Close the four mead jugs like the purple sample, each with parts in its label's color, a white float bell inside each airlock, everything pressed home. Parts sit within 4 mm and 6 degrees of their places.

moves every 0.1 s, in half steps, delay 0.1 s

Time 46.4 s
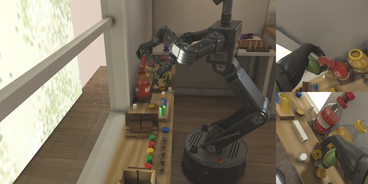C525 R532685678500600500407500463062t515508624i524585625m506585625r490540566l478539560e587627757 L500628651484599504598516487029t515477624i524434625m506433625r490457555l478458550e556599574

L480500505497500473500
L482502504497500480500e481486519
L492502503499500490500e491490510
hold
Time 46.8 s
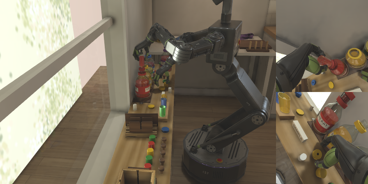C525 R532685678500600500407500463062t515508624i524585625m506585625r490540566l478539560e587627757 L497629652499600502599502487029t515477624i524434625m506433625r490457555l478458550e552598577

hold
L502496499500500500500
hold
L503498501
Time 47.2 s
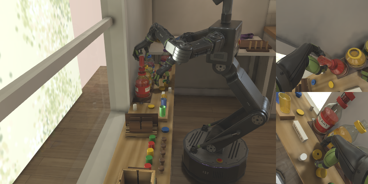C525 R532685678500600500407500463062t515508624i524585625m506585625r490540566l478539560e587627757 L497629652500600502599501486029t515477624i524434625m506433625r490457555l478458550e551597578

hold
hold
hold
L504498501
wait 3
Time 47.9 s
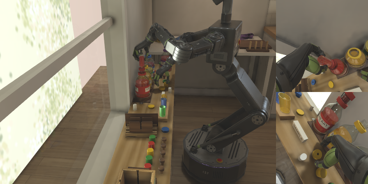C525 R532685678500600500407500463062t515508624i524585625m506585625r490540566l478539560e587627757 L497629652499600502599501486029t515477624i524434625m506433625r490457555l478458550e552598578

L504512499t503474493i498515496m500511496r500500501l500500501
L504526499t504467489i497518494m499514494
L503530501t504467488
L503528501t504466488i497520494m499515494r500500499l501500500
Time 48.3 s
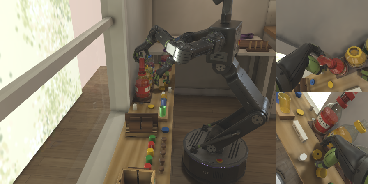C525 R532685678500600500407500463062t515508624i524585625m506585625r490540566l478539560e587627757 L497633651499600503599501486028t515477624i524434626m505434624r490457556l478458551e552599577

L503532501i497520493
L503538501
L502538499
hold
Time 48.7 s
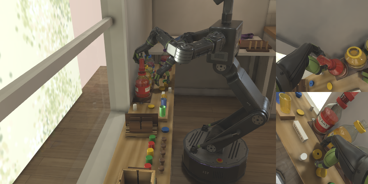C525 R533685678499600500407500463062t515508624i524585625m506585625r490540566l478539560e587627757 L497635652497600504599503486027t516477624i524435625m505435624r490457556l478458551e553599577

hold
hold
R494520502t500505500i500495500m500495500e508522497 L505514496t501482496i499509498m501507498
R492538503e517546494 L506500498t499500500i500501500m500501500
R497538503t500505500i500495500m500495500e519546493 L504500501t500502500i500498500m500498500
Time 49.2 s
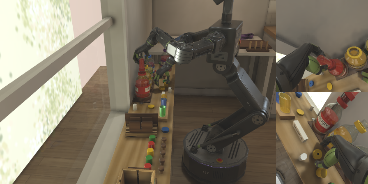C525 R532688678500600500407500463057t515511624i524583625m506583626r490540566l478539560e589632756 L497634652498600503599502486028t516478625i524435625m505435624r490457556l478458551e553599577

R501526504t500504500i500495500m500495500e513532495 Lt500503500i500496500m499496500
R503512503t500504500i500495500m500495500e508516497 Lt500508500i500487500m500489501r500501502l500501501
Rt500504500i500495500m500495500 L505490502t499512499i499483499m501485501r500503503l501502505
Rt500504500i500495500m500495500 L503456501t499507500i499489500m501489501r500501505l500501503
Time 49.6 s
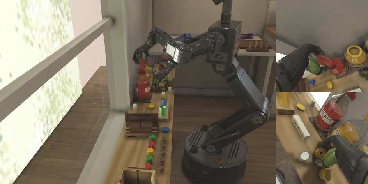C525 R531693678500600500407500463047t515515624i524577625m506577626r490540566l478539560e591637755 L497635651500600502599501486039t516482625i524429626m505429624r490457556l478458551e552599577

Rt500504500i500495500m500495500 L508426497500502500500r500501503l501503503
Rt500504500i500495500m500494500 L532430470500512500500t500499500r500500502l501502503
Rt500499500i500495500m500499500 L558452442500520500500m501499500r500500502
Rt500501500i500499500m500499500 L570490427500524500500r500500502
